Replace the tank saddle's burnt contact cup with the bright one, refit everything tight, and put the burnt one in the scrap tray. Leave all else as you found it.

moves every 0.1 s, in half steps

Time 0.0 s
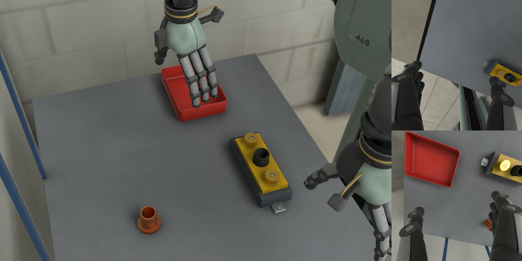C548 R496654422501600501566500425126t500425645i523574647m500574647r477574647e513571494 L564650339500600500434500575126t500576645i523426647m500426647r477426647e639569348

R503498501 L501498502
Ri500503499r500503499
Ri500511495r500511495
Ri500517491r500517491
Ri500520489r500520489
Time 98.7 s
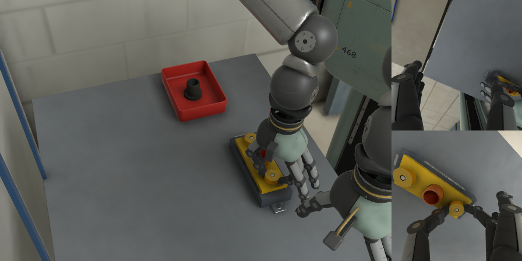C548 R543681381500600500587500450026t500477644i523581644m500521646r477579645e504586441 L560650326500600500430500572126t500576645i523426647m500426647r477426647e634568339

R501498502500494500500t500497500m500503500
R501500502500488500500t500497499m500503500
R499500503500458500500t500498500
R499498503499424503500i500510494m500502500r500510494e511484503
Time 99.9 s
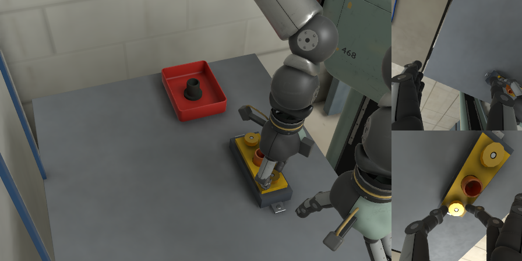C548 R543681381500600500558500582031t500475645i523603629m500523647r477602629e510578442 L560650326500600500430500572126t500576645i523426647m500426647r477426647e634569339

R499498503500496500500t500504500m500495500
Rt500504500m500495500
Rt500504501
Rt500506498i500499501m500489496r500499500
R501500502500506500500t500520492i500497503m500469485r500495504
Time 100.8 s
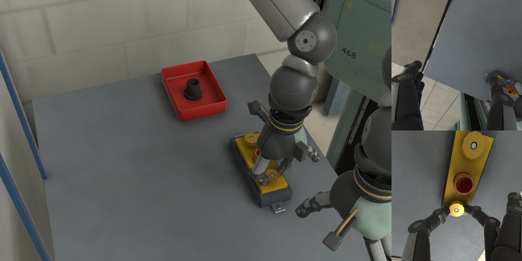C548 R543681381500600500584500554021t500480644i523595635m500518646r477596635e508580442 L559650326500600500430500572126t500576645i523426647m500426647r477426647e634569339

R501496502500544500500i500493504r500493504e498504497
R501496502500516500500r500493504
Ri500497502m500461477r500493504
Rr500493504
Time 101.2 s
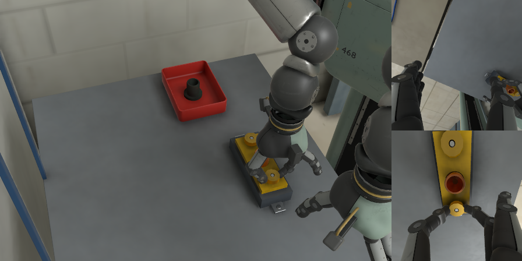C548 R543681381500600500593500536021t500480644i523585642m500518646r477588640e507581441 L560650326500600500430500572126t500576645i523426647m500426647r477426647e634569339

Rm500461478r500493504
Rt500525488i500503498r500493504
Rr500494503
R504494502
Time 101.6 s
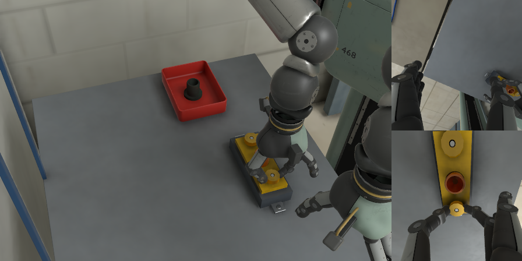C548 R543681381500600500593500536021t500479644i523586642m500518646r477580644e507581442 L559650326500600500430500572126t500576645i523426647m500426647r477426647e634569339

hold
hold
R502494503500532500500
R502494503500564500500
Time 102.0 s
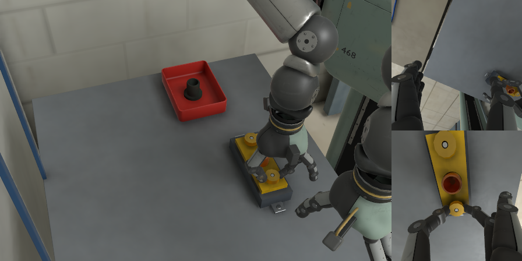C548 R543681381500600501598500521021t500479644i523586642m500518646r477578645e507581441 L559650326500600500430500572126t500576645i523426647m500426647r477426647e634569339

R501496502497578499500
R501496502497574499500e492512498
R502494503500546500500
hold
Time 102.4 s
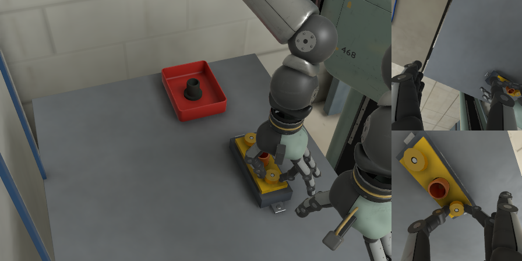C548 R543681381500600500598500481022t500479644i523586642m500518646r477578645e505584441 L559650326500600500430500572126t500576645i523426647m500426647r477426647e634568339

R503496501500504500500
hold
Rt500520492i500502499m500469485
R502496503498498501500t500507498i500501500m500489497
R502496503498496501500t500499500m500500501
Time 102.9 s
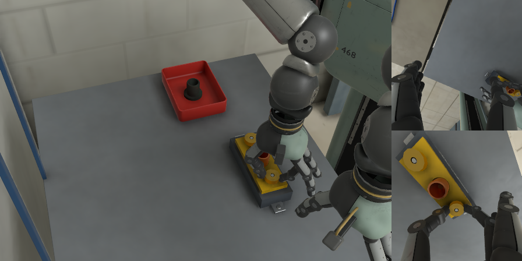C548 R543681381500600500598500481023t500478644i523587641m500519647r477578645e505584441 L559650326500600500430500572126t500576645i523426647m500426647r477426647e634568339

R501496502500496500500i500499500m500501500
R501496502500496500500
Rt500500499m500501499
R502494503t500498499i500504498m500503499r500502499
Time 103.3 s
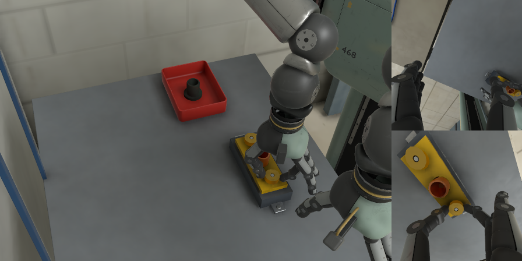C548 R543680381500600500599500484027t500476645i523582644m500521647r477578645e505583441 L560650326500600500430500572126t500576645i523426647m500426647r477426647e634569339

R502482503t500494500i500506496m500507500r500509495
R500472504500498500500t500493500i500512493r500516491
R498464508500486500500t500495500i500516489m500504500r500517490
R496460514500474500500t500499501i500514490r500515490
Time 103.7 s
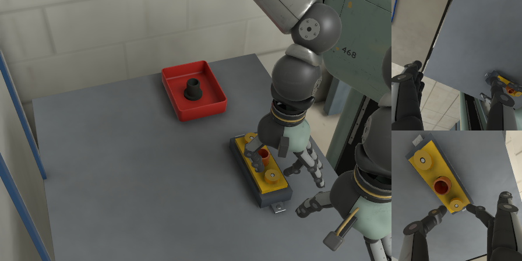C548 R543675382500600500599500488038t500471644i523589640m500527647r477591638e506581444 L560650326500600500430500572126t500576645i523426647m500426647r477426647e634569339

R492466526501468502500i500508494r500510492
R488476535501464502500i500504497
R486488543500464500500t500501500i500504497r500504497
R484496544500464500500e485490541
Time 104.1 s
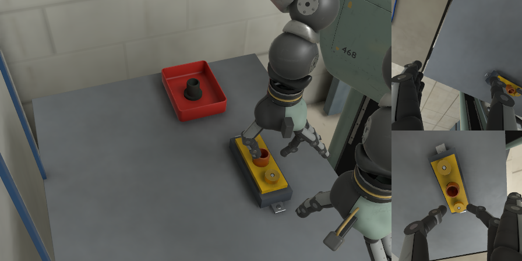C548 R541670388500600500599500514038t500471645i523597634m500527647r477601630e504577451 L560650326500600500430500572126t500576645i523426647m500426647r477426647e634569339

R482500545500466500500i500504496e488492539
R485500546500466500500i500504496
R485502546501464502500
R486504543501464502500i500502498
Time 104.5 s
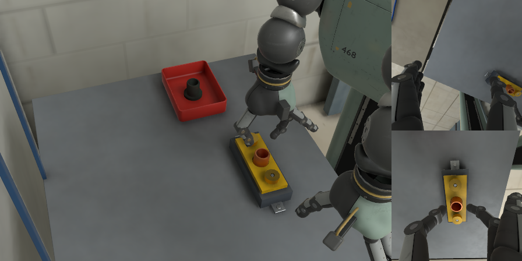C548 R538670397500600499593500537038t500472645i523598634m500527647r477602629e501576461 L560650326500600500430500572126t500576645i523426647m500426647r477426647e634569339

R486512540502466499500
R488522535502466499500
R493530523501470502500
R496536514501474502500
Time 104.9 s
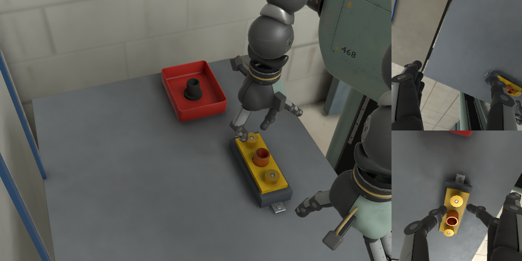C548 R535674405500600500580500560038t500472645i523596635m500527647r477602629e498578466 L559650326500600500430500572126t500576645i523426647m500426647r477426647e634569339

R500532507500484500500
R501522502500490500500t500502500i500507494m500498500e497508490
R501512502500466500500t500505500m500495500e503498494
R501502502500440500500m500492500
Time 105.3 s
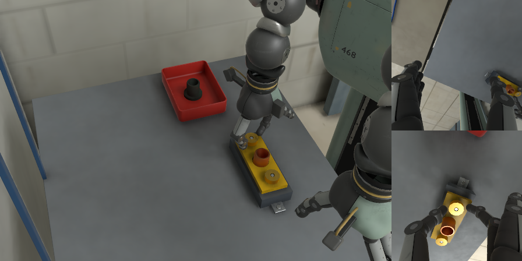C548 R534681406500600500566500575035t500473645i523599632m500525646r477602630e497580464 L559650326501600500430500572126t500576645i523426647m500426647r477426647e634569339

R503498501500456500500t500505500m500495500
R501498502500484500500t500505500m500495500
Rt500507498i500501499m500490497
Rt500519493i500498502m500472488r500497502
